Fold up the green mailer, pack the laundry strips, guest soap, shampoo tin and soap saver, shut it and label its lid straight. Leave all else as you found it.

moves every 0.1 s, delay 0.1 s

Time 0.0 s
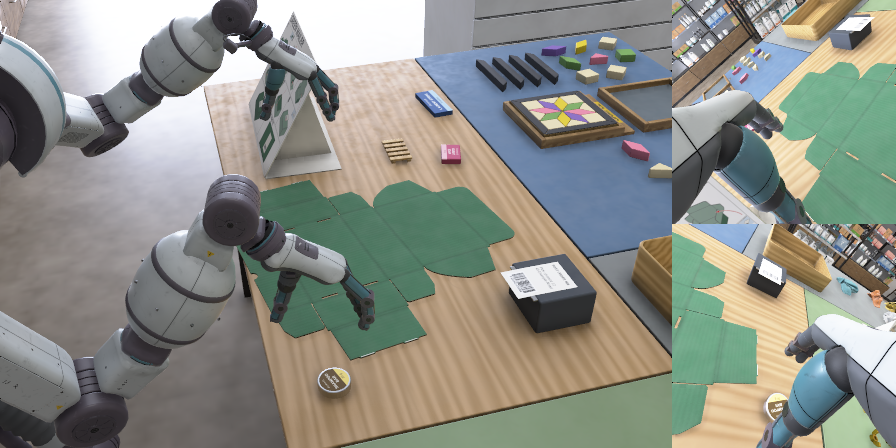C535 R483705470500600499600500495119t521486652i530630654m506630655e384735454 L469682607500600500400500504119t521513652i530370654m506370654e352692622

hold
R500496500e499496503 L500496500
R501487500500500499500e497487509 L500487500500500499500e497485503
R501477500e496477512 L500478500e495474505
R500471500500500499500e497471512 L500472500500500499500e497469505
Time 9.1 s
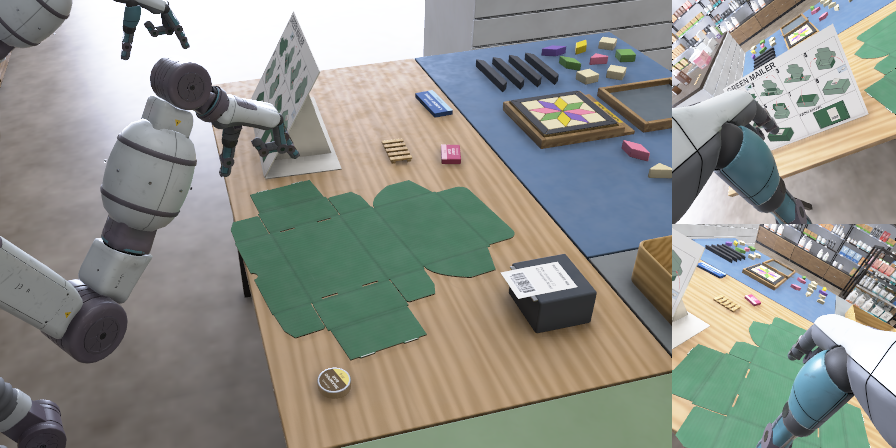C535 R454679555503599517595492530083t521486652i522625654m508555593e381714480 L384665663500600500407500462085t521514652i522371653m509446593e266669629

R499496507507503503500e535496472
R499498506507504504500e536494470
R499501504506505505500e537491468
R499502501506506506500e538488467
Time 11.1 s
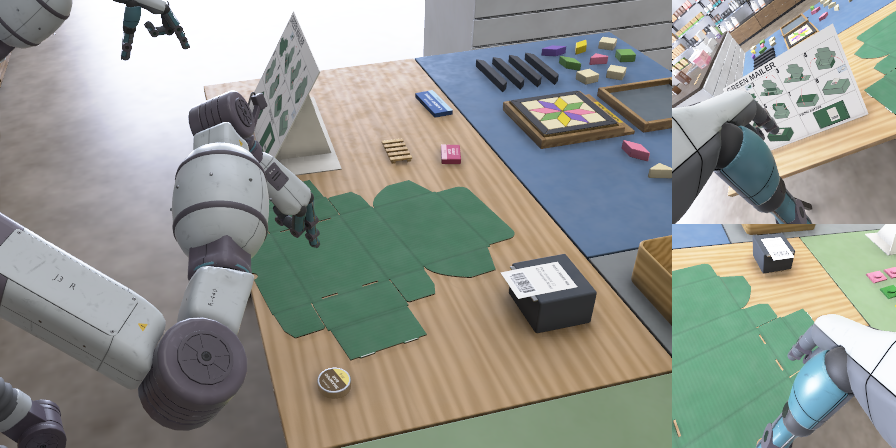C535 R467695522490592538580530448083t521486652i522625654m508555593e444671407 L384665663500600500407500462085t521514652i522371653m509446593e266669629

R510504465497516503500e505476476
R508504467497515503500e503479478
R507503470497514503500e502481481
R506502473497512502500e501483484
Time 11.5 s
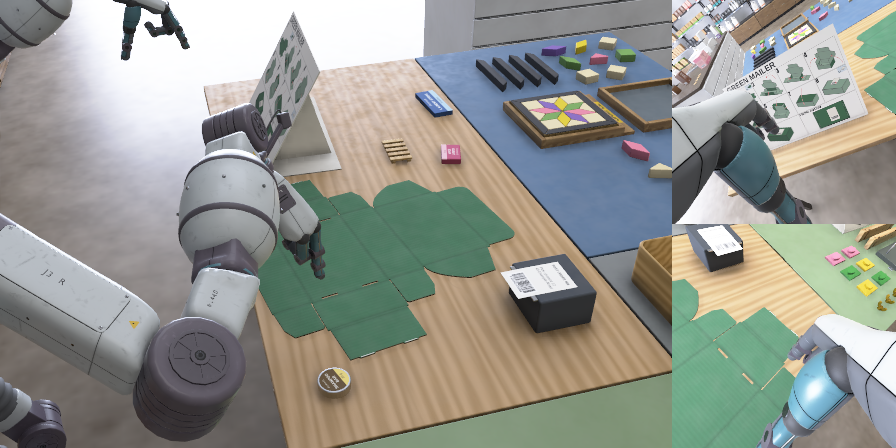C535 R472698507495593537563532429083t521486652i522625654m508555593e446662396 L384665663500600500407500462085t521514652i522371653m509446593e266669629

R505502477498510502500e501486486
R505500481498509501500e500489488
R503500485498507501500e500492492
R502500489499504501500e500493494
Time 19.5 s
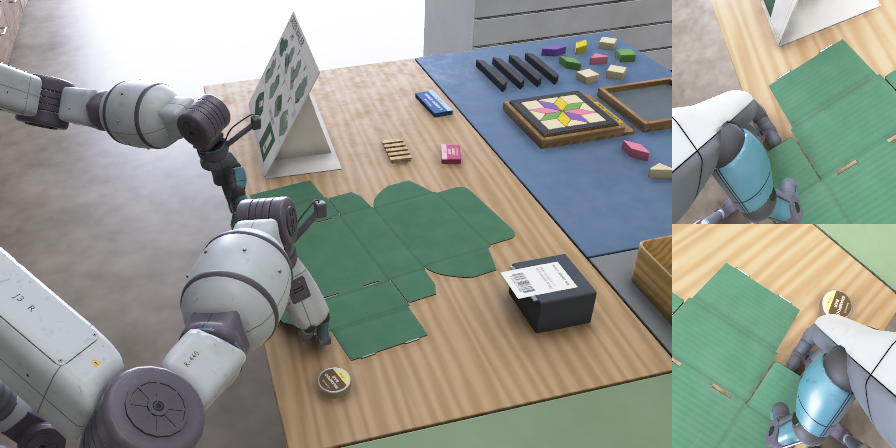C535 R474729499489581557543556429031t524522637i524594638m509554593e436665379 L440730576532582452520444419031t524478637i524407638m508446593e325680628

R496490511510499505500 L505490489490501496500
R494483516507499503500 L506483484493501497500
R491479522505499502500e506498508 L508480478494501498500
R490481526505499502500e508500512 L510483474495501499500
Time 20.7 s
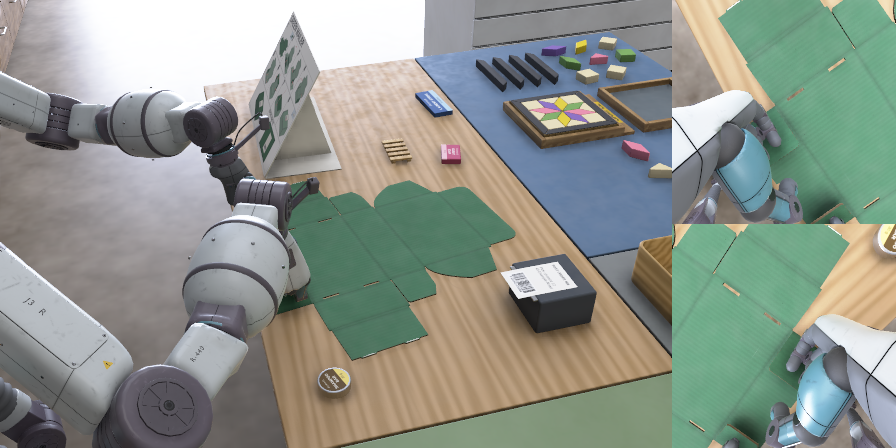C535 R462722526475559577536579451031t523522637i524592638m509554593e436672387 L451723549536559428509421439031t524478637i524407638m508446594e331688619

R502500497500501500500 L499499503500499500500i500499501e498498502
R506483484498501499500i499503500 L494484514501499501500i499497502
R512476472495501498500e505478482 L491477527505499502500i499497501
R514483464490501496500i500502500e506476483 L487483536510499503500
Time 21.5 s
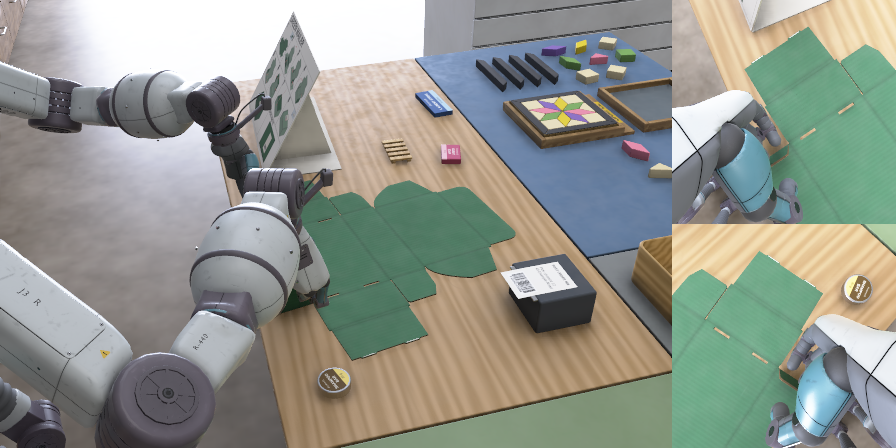C535 R476717513483573566540567437032t523522637i524595638m509554593e439665384 L452718567534573441516434427032t524478637i524405639m508446593e333681625

R547504503490502495500 L536504530510498504500
R545502502490502495500e518491529 L534502529511498503500e534487495
R544502502489502495500e518490530 L533502529511498503500
R546503502489502495500e516491532 L535503530511498503500
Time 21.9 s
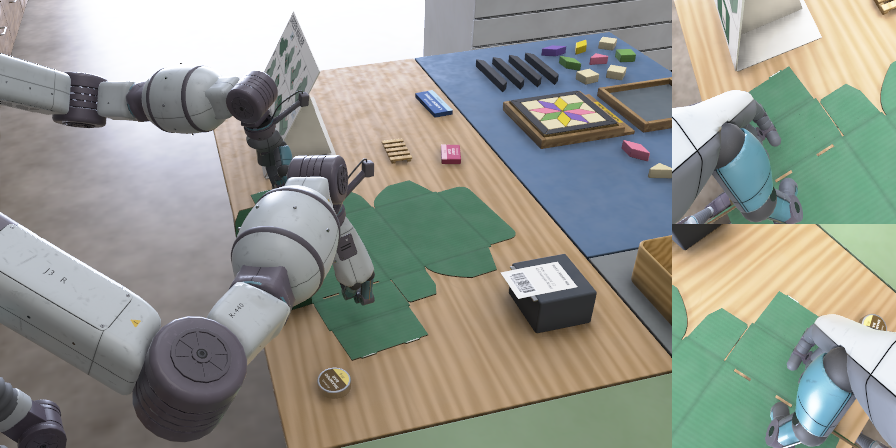C535 R496719514489583555542554427032t523522637i524595638m509554593e446663397 L467720581531583453521446419032t524478637i524405639m508446593e347677623

R546505503490502495500e514492533 L535505530511498504500
R546504503490502495500e514491533 L536504529511498503500
R545504502489502494500e513491535 L535503529511498503500
R545504502489502494500e512491537 L534504529511498503500
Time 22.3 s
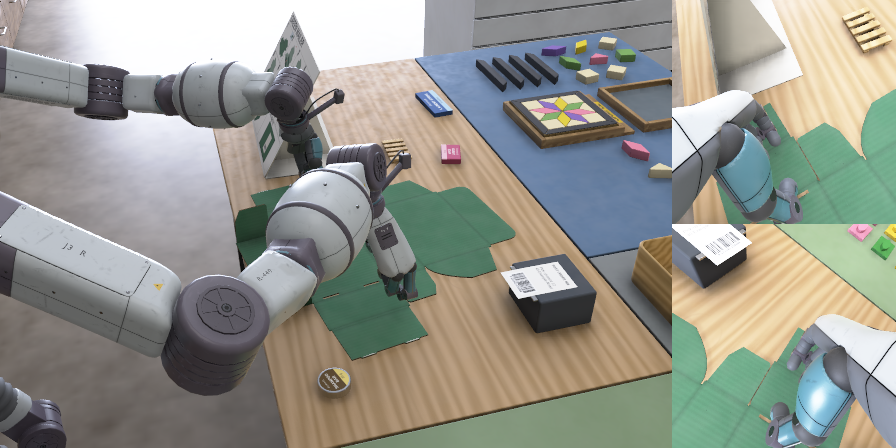C535 R516721514496590542543540419032t523522637i524595638m509554593e452658411 L482722595527590467526460412032t524478637i524405639m508446593e361671619

R534501503493502495500e509492528 L526501522509498502500
R515501501 L512501510
R502501499499500499500
hold
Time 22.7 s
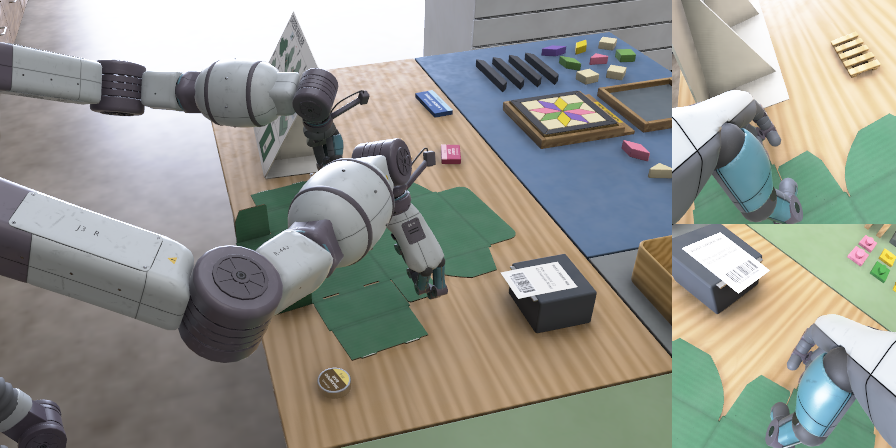C535 R528722515500594535543531415032t523522637i524595638m509554593e456656422 L490723603524594476529469409032t524478637i524405639m508446593e372667615

L499499499
hold
hold
R501502501 L502502499
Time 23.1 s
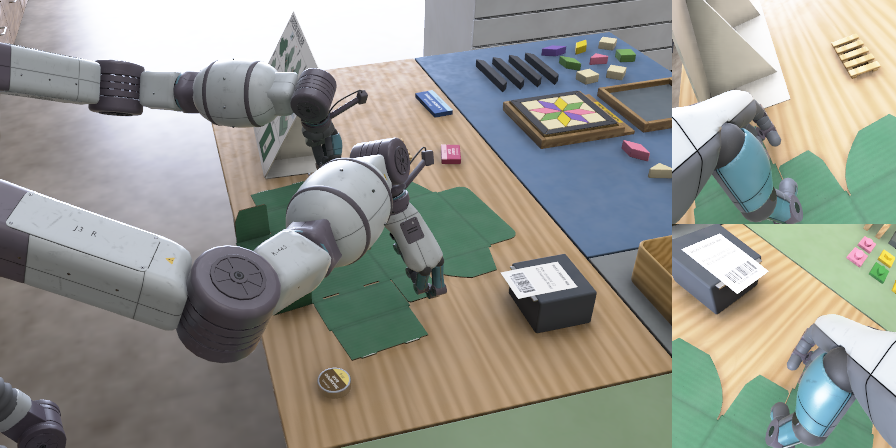C535 R527722515500594535544531415032t523522637i524595638m509554593e456656422 L490723602525594476529469409032t524478637i524405639m508446593e371667615

L501502499
hold
hold
R500515501 L501514499
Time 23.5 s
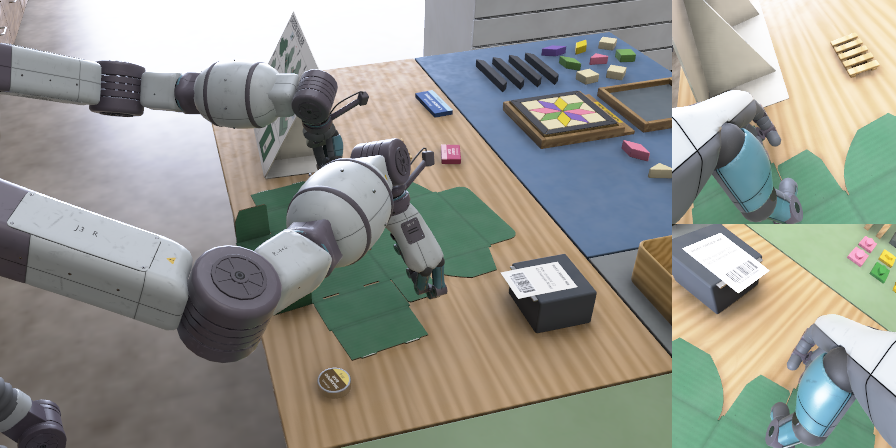C535 R528722515501594535544531415032t523522637i524595638m509554593e456656422 L490723602525594476529469409032t524478637i524405639m508446593e372667614

R500528502 L502528498
R499531503 L502532497
R500521504 L503521496
R498512506 L502511493
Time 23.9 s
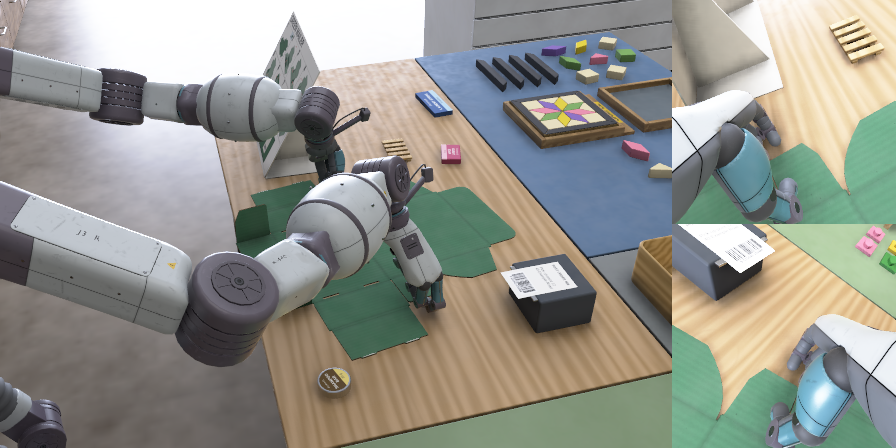C535 R528732516500594534544531415032t523522637i524594638m509554593e454660424 L491733601525594476529469409032t524478637i524406638m508446593e372671612

R495508509 L502509489i500499501
R495507512500500500500 L504509487
R496507512i499501502e501501507 L506508488e505501495
R498507509 L505508491
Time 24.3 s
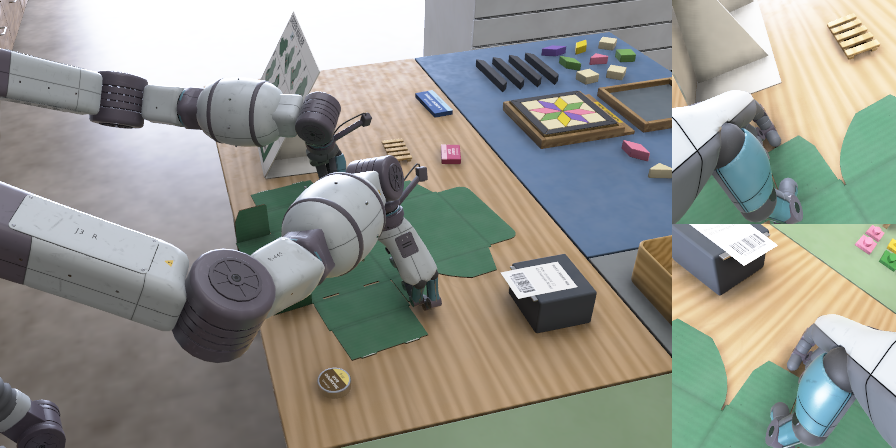C535 R526733519502594533544529415032t523522637i524594637m509554593e454661428 L492733598525594478529471409032t524478637i524406637m508446593e374671609

Ri499501503
Li500501503
hold
R499506504 L503507496
R499499504i499499503 L503500495
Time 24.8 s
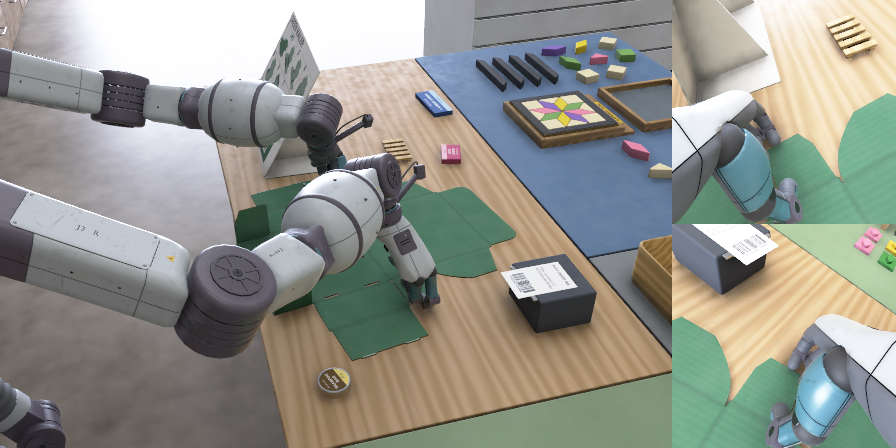C535 R526732520503594533544528415033t523522637i524596638m509554593e454660429 L492733597525594479529472409033t524478637i524404637m508446593e375671609

R500490505 L504492494
R499482506i500497502 L504483493i500503502
R498476507 L504477492i500506500
R496479508i501492498 L503479491i501508499
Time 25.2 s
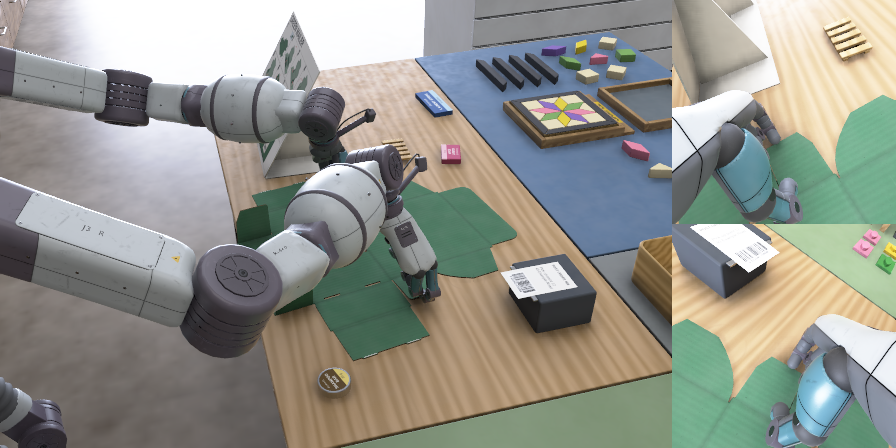C535 R526727521502594534544530415035t524522637i523600641m509554593e455659428 L494728596525594477529470409035t524478637i523399641m508446593e375670609

R495485509i501491498 L503486489i501510498
R495490511i501490497e503494505 L504490488i501511498
R496492512i501490497 L505492488i501511497
R497497509 L504497491i501512497
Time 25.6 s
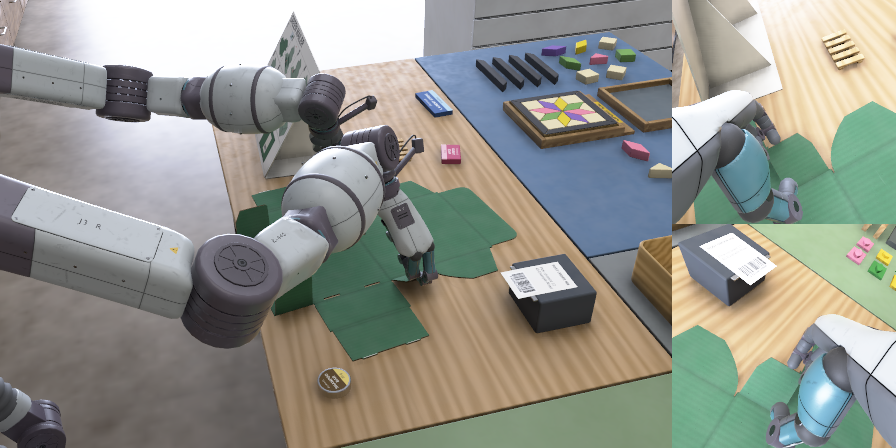C535 R524719524502594534544529415033t524522637i523597639m509554593e456655429 L495720593525594477529471409034t524478637i523402639m508446593e378667609

Ri501491498 L502502494
Li501509499
hold
L502506496i500505501
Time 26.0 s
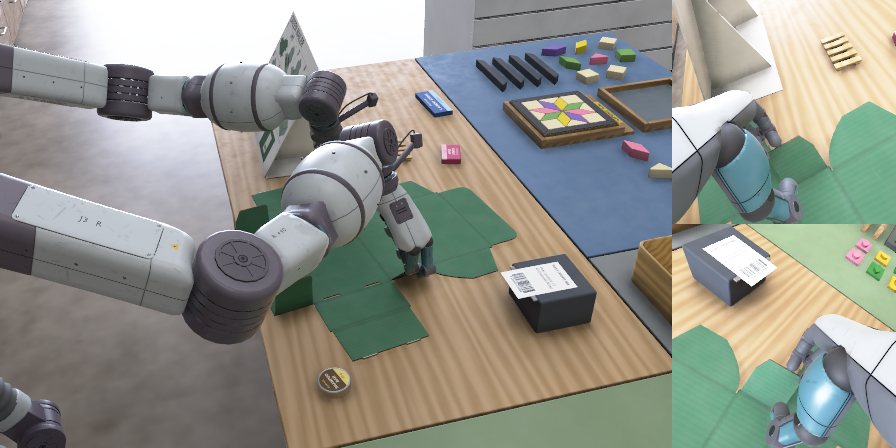C535 R524718524502594534544529415030t523522637i524592636m509554593e456655430 L495719592525594478529471409030t524478637i524409636m508446593e378667609

Ri500498502 Li500503502
Li500502502
Ri499499503 Li499501502
Ri499499502 Li499500502
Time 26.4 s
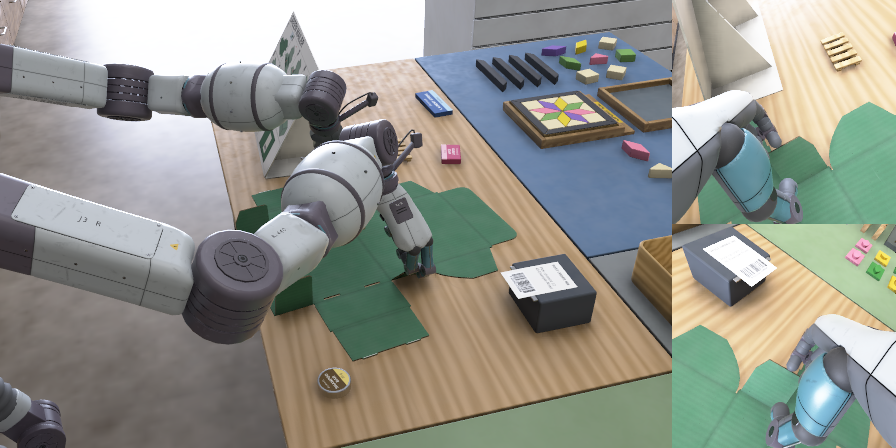C535 R524718524502594534544529415031t523522637i524592637m509554593e456655430 L495719592525594478529471409030t524478637i524409637m508446593e378667609

Ri500499502 Li499500502
R500506503 L502507497i499501502
R502510496504499502500 L499510503496501499500e493502506
R505514488506499503500 L496515511493501498500e486504511
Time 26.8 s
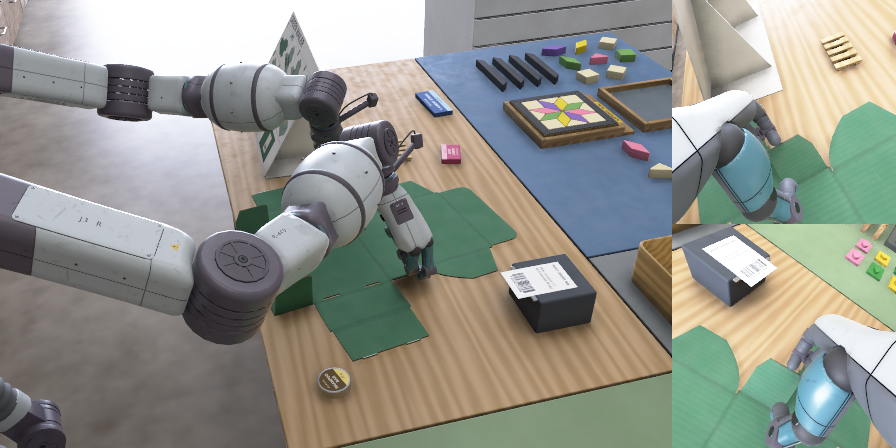C535 R524719524502594534544530415033t524522637i523596639m509554593e456655430 L495719593525594477529470409033t524478637i523404639m508446593e378667609

R508516483507499504500i500496500 L495516516492501497500
R508514483508499504500i500497499 L495515516492502497500
R506521484510498504500i500500499 L494521514490502496500i500502499
R502528490512498504500i500502499 L495528508488502496500i500498499
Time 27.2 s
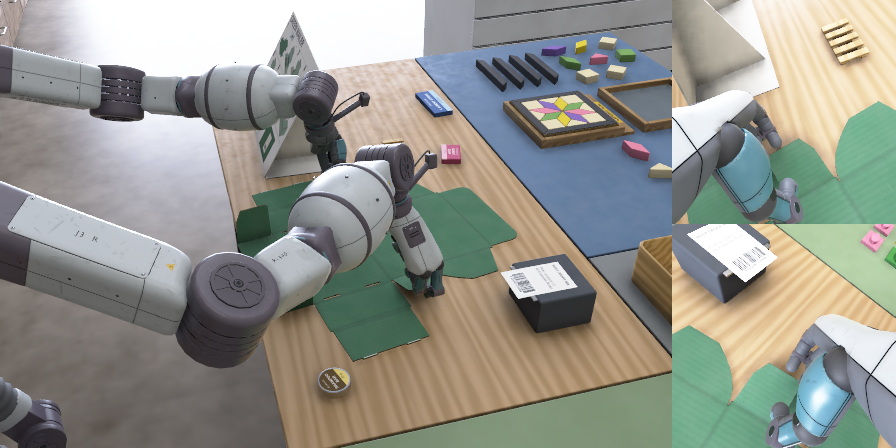C535 R527725518496590543543541420030t524522637i524592639m509554593e455658422 L493726599528590466525459412031t524478637i524408640m508446593e372669613

R497520502513498505500e492512487 L499520497487502495500
R495503513513498505500i500502500e495506492 L505503487487502495500
R494499514512498506500e495506494 L505500486487502496500i500498500
R496496510511499505500e496505493 L505497489488501496500i500498500
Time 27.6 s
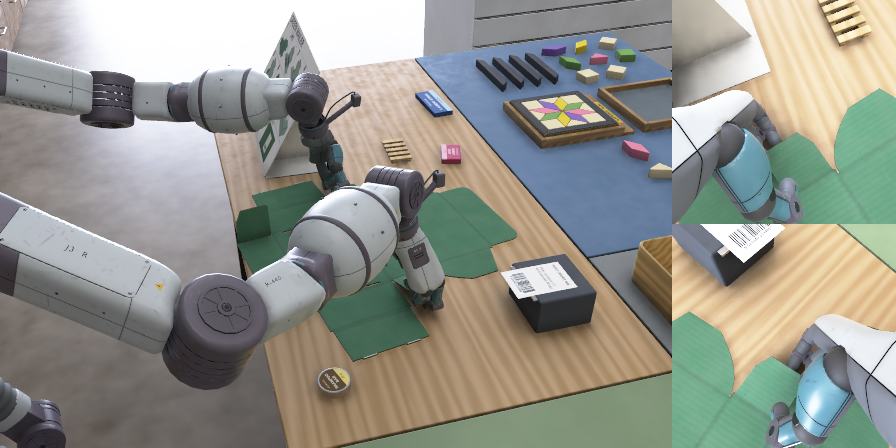C535 R526729520488580558542557430031t523522637i524594638m509554593e452662416 L493729596532581450520443420031t524478637i524407638m508446593e366674614

R496490513509499504500 L506491486491501497500
R493482518506499503500 L507483481493501498500
R490478524505499502500 L510479474494501498500i500501500m500501500
R489483528505499502500 L511484470494501498500i500503500e510498493
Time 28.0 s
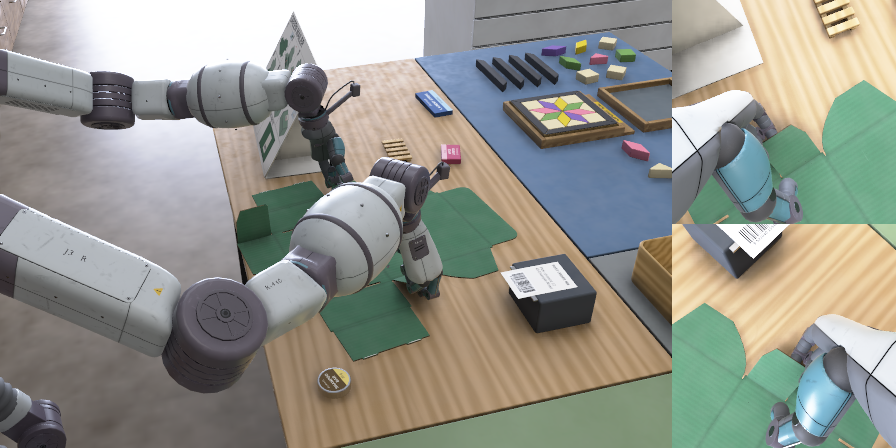C535 R524721525484574566540566436034t523522637i523598639m509554592e451662415 L495722592535574442517434426034t524478637i523402638m508445592e365674614

R488492530507499504500i500495500 L512493468493502498500i501505500m500500502
R488498532509498504500i500495499 L514500466491502497500
R490504529509498504500 L513505470490501496500i500503500m500499503
R490505528509499503500i500498500e497509512 L511506472491501496500i500501500m500499501
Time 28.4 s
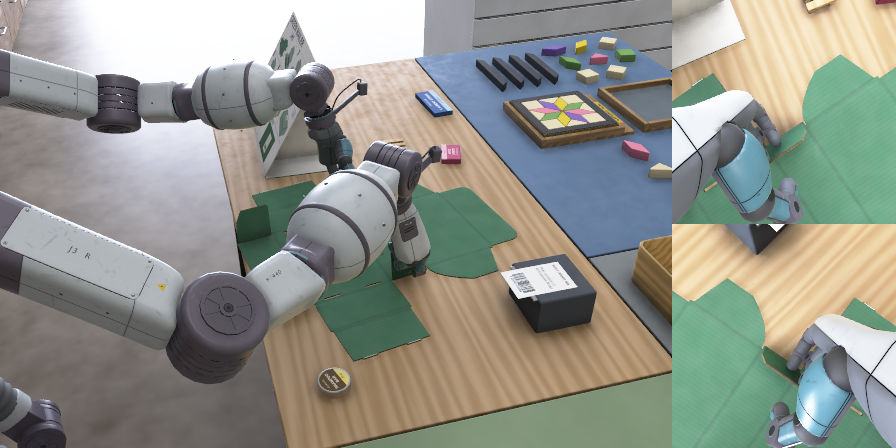C535 R519718537479566572538573444032t524522637i524594638m509554593e451664420 L500718579535567434513427433032t524478637i524405638m508446593e369675611

R489514525507499503500i500498500e496511512 L508515476493501497500
R491521520506499502500i500499500e494513511 L507521480494501498500m500500499
R495520513 L505520487
R499510505 L503511494
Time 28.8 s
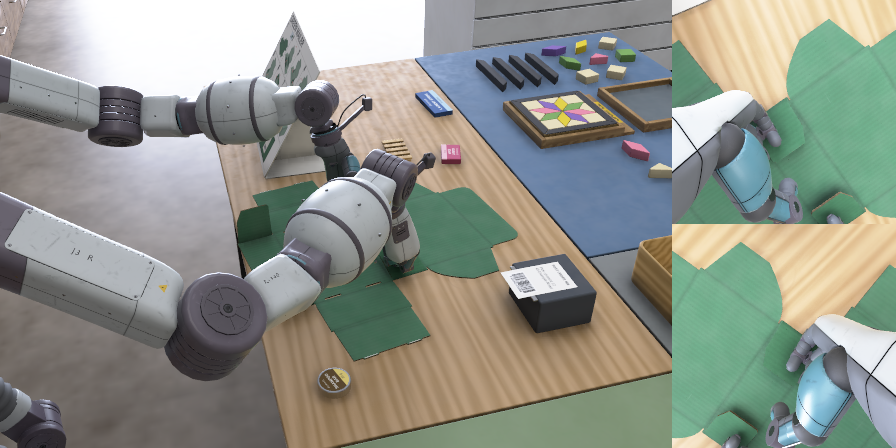C535 R514723547475558577536580452030t523522637i524591638m509554593e449669426 L504724569537559428509421440031t524478637i524408638m508446593e371679604

R503495492499501500500i499502501 L497497506501500500500
R508482479496501499500i499503501 L492483519503499501500i499496501
R514478468492501497500i499503501 L489478532507498503500i499496501
R512485463490501496500 L483486536510498504500e492483521
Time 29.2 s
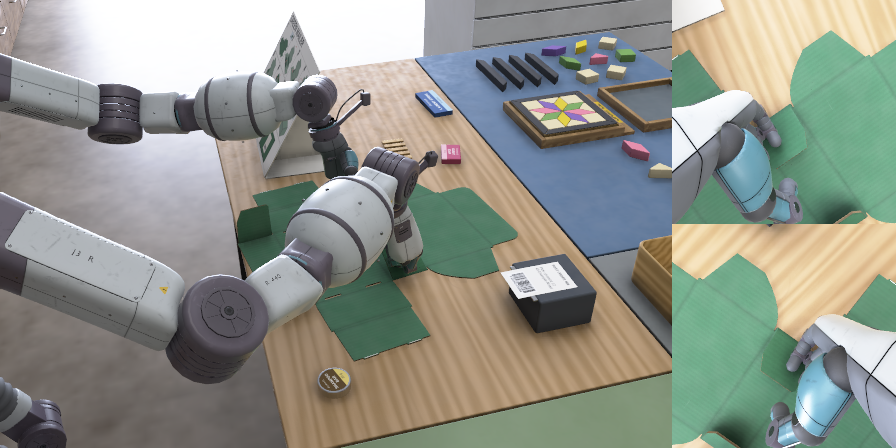C535 R517719541477562575537577448031t523522637i524593638m509554593e450667423 L502720574537562431511423436032t524478637i524406638m508446593e370679607

R499494463491501498500i500501500 L471498533512499505500i500500499e483490524
R486495470493501500500 L462502529512499505500i500501500e475495525
R473498485495500501500 L458503526512498505500i500501500
R466502499496500502500e497500490 L457502525512498505500
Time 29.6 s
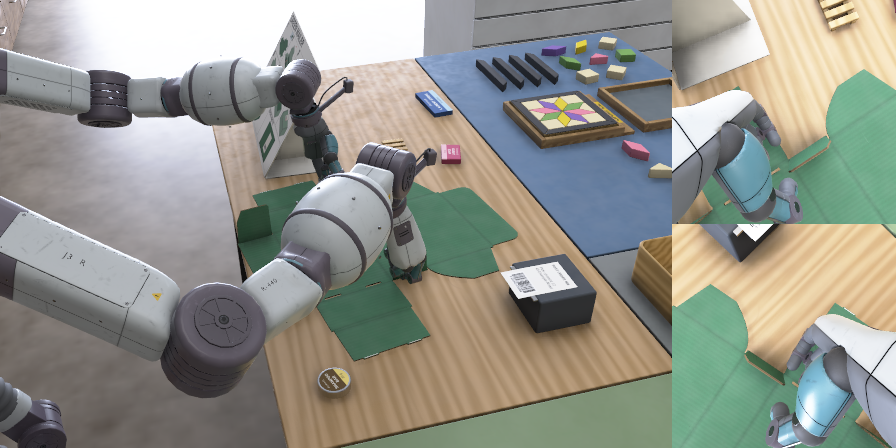C535 R513716527481571567538569438032t524522637i524595639m509554593e450663411 L486719590534577446518439423032t524478637i524406639m508446593e359674619

R463507508495500502500 L456504525512498505500
R465506514495500502500 L457505526512499505500
R470505524495500502500 L458505525512499505500
R478502529496500502500 L458505524512498505500e472491518
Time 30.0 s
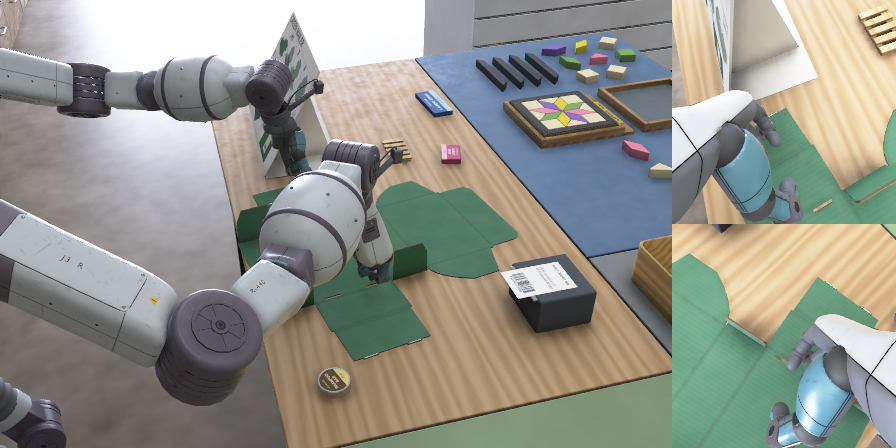C535 R500718531480575563536566434032t523522637i524595639m509554593e450664411 L470721600530586460523452415032t524478637i524406639m508446593e349672625

R488501521 L457505525512498505500
R496501508 L460504524511498505500
L475503514507499504500
L491501504
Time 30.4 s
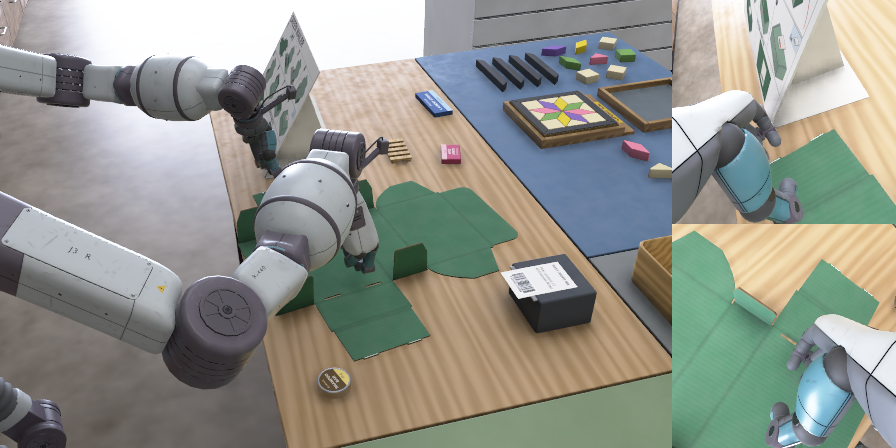C535 R495719538479576561536564432032t524522637i524595639m509554593e450665419 L452723610526593475529468410032t524478637i524406639m508446593e337669632

hold
R501501500
R500500501499500500500
R500500500
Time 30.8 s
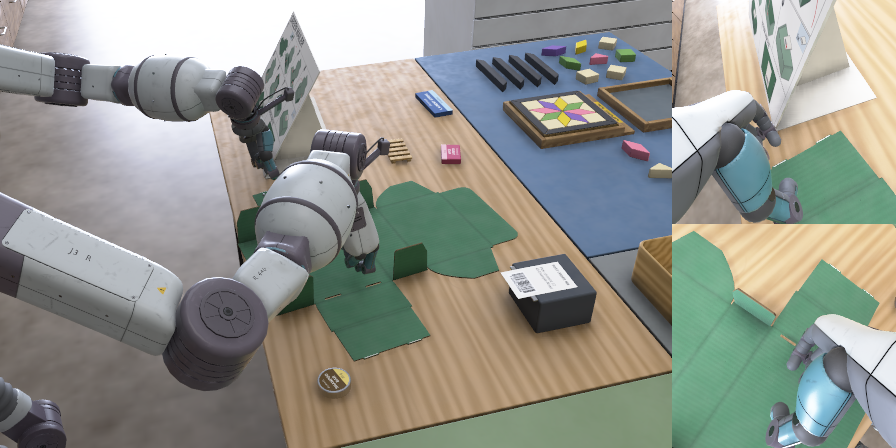C535 R496719538479576561536564432032t524522637i524595639m509554593e450665419 L451723610525594476529469409032t524478637i524406639m508446593e336669632

L500499500
L500498500
R500500500 L500498500
hold
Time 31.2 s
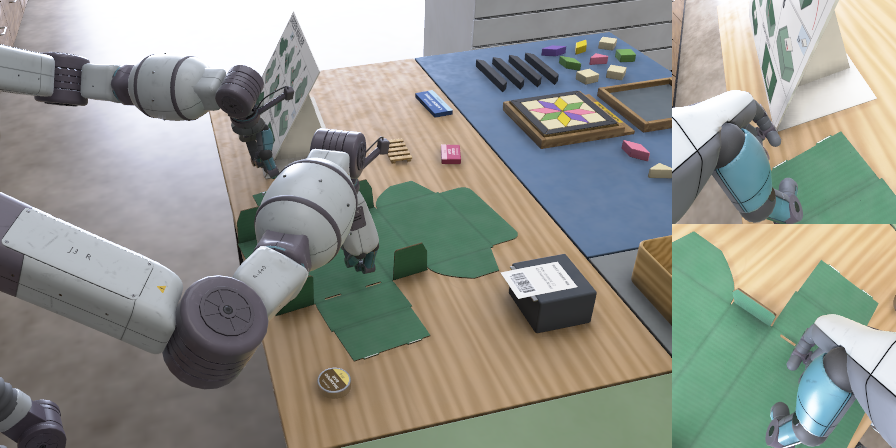C535 R495719537479577561536564432032t524522637i524595639m509554593e450665419 L451723611525594476529469409032t524478637i524406639m508446593e336669633

hold
R501518501 L502514497
R502536501e495511503 L504527493
R501541501 L503531492
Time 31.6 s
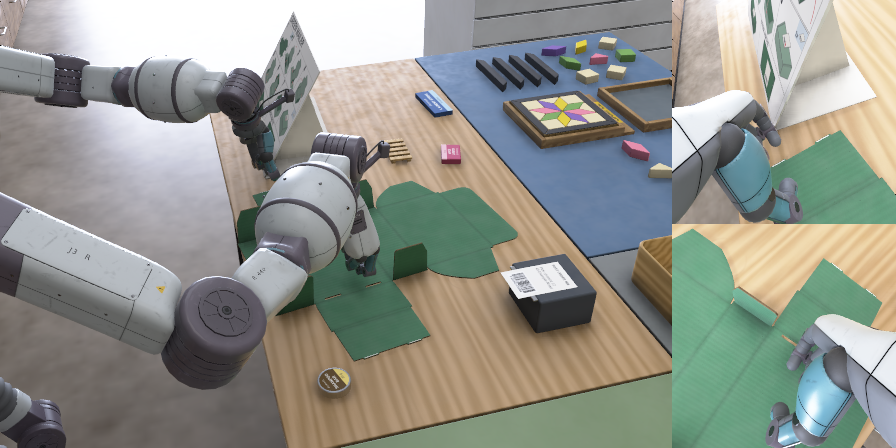C535 R496724538479577560536564432032t524522637i524595639m509554593e450666420 L452726610525594476529469409032t524478637i524406639m508446593e336669632

R502529500 L503522495e502506495
R499526501 L503514496
Ri498512503 L505508494
Ri497516504 L506506493
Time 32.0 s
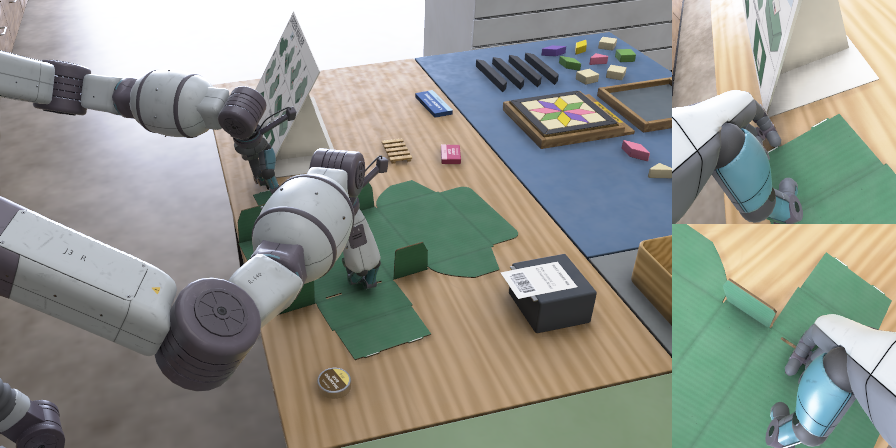C535 R497729536482579558537560430026t523522637i526583635m509554593e449668421 L452733607525594477529470409032t524478637i524406638m508446593e337672629

Ri497518505 L507506492
Ri496521506 L507506493
Ri496523506 L506506494
Ri496525506
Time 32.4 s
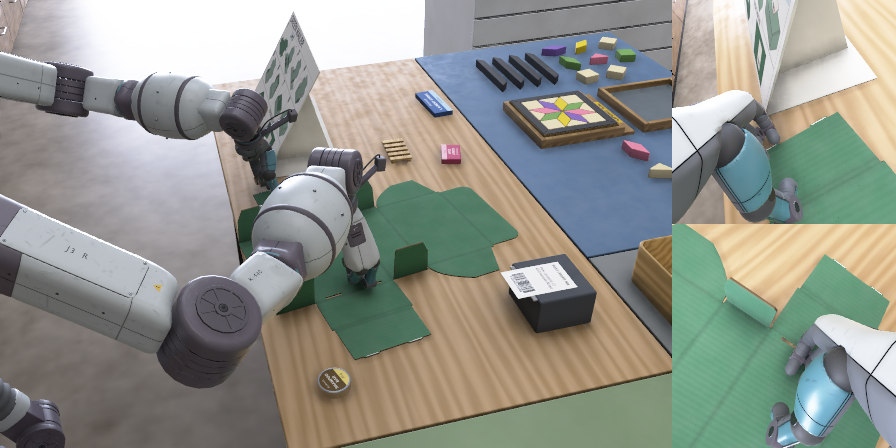C535 R497729537483580557538559428027t523522637i525584635m509554593e449668422 L453733606525594478529471409034t524478637i524402637m508446593e339673628

Ri496526505 Li500505502
Ri496527504 Li500506502
Ri496528504 L505503496i500507502
Ri496528503 L505495496495501499500
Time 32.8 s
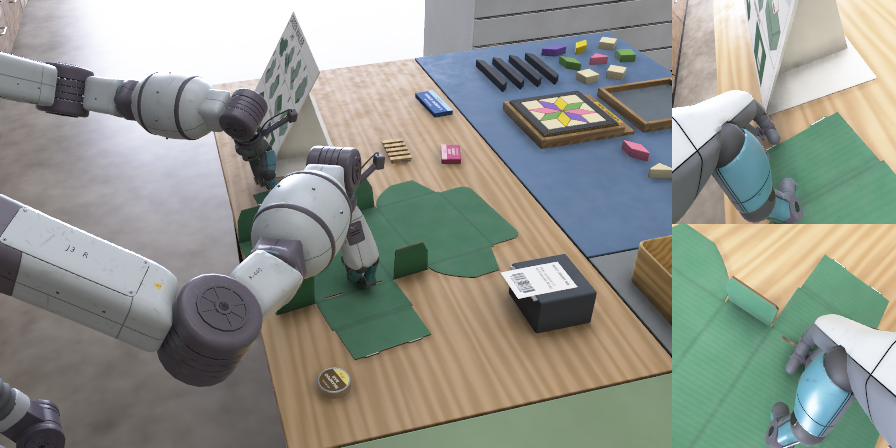C535 R496729537483581556538558428028t523522637i525588637m509554593e449668423 L453733606525594479529472409034t524478637i524402638m508446593e339673628

Ri496529503 L505487496492501498500i500508501
Ri496529502 L506480495490501497500i501510499
Ri496530502 L507476493489502496500i501512498
L509476489488502496500i502514497e494492507
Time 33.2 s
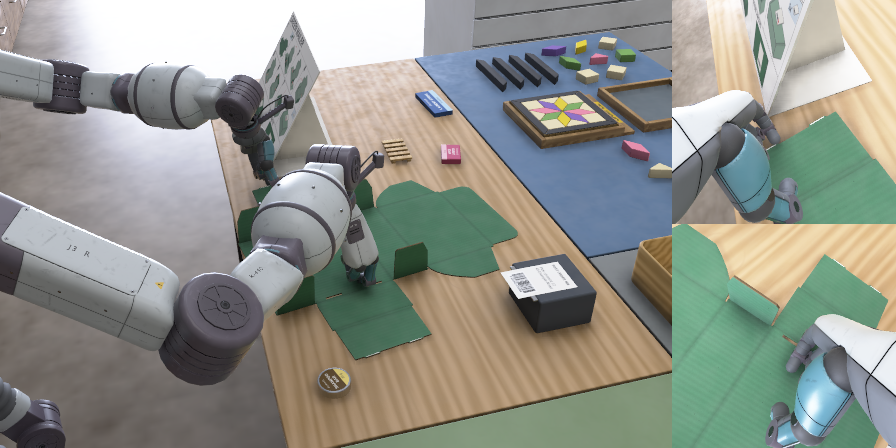C535 R496729538483581556538558428030t524522637i524591638m509554593e450668423 L453726605528591469527462412035t524478637i523399641m508446593e336672630

Ri496529501 L510477485488503496500i502514496
R501525498507499506500i497528501 L512480482487503496500i502514497
R501525498 L512487482489502497500i502513498
L510496488
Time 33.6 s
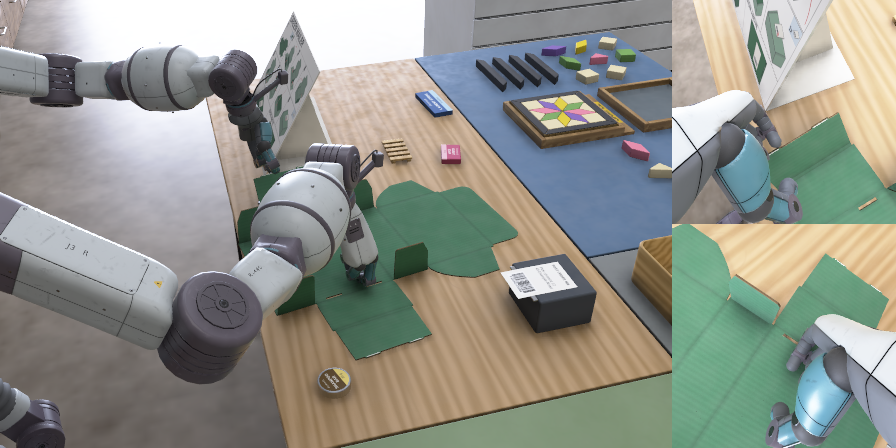C535 R496728538483581557538558428031t524522637i524593639m509554593e450667423 L454715600532583455522447418029t524478637i525411636m508446593e334669633

L508502495497501499500i500501501
Li499496502
Li498493503
Li498492503
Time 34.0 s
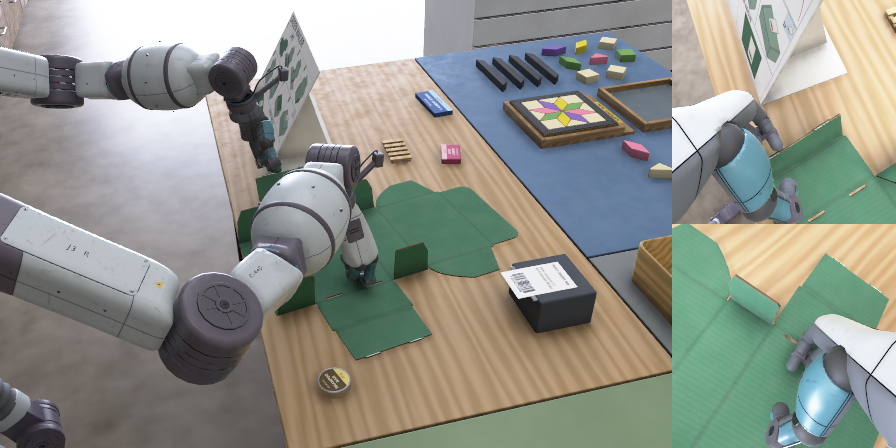C535 R496728538483581557538558428031t524522637i524593639m509554593e450668423 L455714598533581452520444419027t524478637i525414636m508446593e334670632

Li498492503
Li498492503
Li498492503
Li498493503
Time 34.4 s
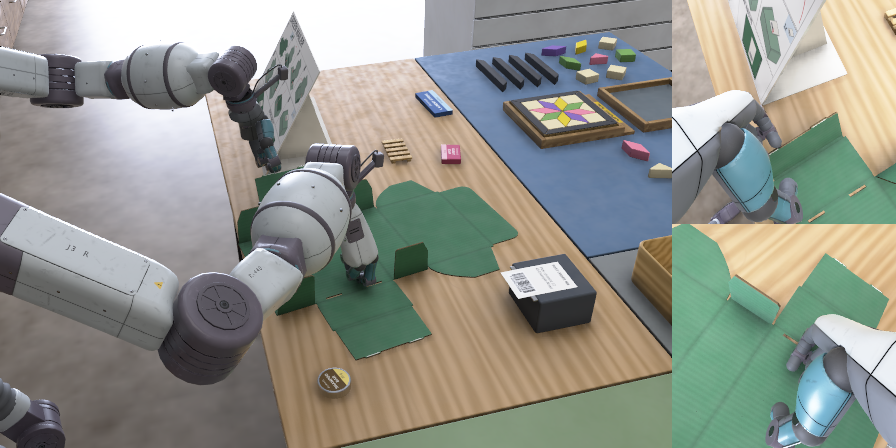C535 R496728538483581557538559429031t524522637i524593639m509554593e450668423 L455714599533582452521444419030t524478637i524408637m508446593e334670632

Li498494503
L506506497
hold
L503508499
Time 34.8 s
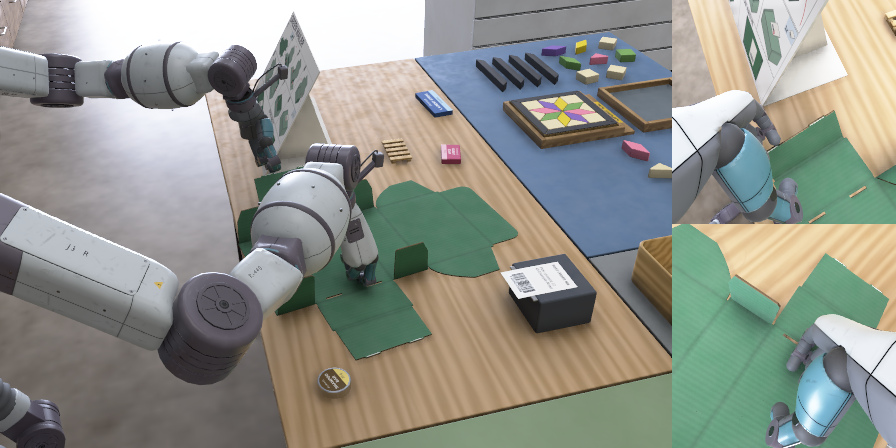C535 R496728538483581557538559429031t524522637i524593639m509554593e450668423 L455713599533582453521445419033t524478637i523403638m508446593e334669633

L493516510498500501500i499499502
L484527520497500502500i499500502
L485541520i500502501
L493544515496500500500i500503499e480506501
